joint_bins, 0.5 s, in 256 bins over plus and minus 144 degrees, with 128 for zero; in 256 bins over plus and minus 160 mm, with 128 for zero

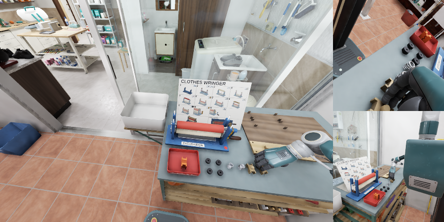R joints 75 77 -104 73 131 -78 -123, 392 -440 35, 1 1 -100, -28 96 0, 14, tips 15 33 123, 20 62 125, 4 63 125, -13 66 121, -28 68 109. Torso joints 794. Base. Camera 132 5 636, 69 10 -72, 14 -99 0

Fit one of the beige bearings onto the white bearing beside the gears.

128 128 128 128 128 128 128 28 127 129 129 128 126 129 128 124 129 128 124 128 128 123 128 128 128 128 128
